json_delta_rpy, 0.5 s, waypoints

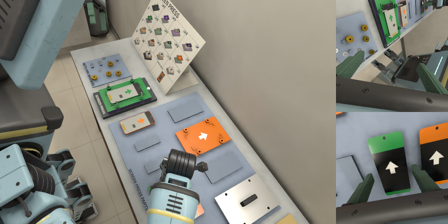R 403 -396 885, 0 0 -100, -13 -99 0, 79. L 485 263 1069, -30 -69 -66, -50 -48 72, 110. Base. Camera 219 -501 1631, 39 39 -83, 81 -58 10

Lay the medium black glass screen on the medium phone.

{"right": {"position": {"x": -0.1, "y": -0.2, "z": -19.0}, "rotation": {"roll": 0.0, "pitch": -0.1, "yaw": 0.0}}, "base": {"forward": -0.2, "left": 0.1, "turn_left": 0.0}}
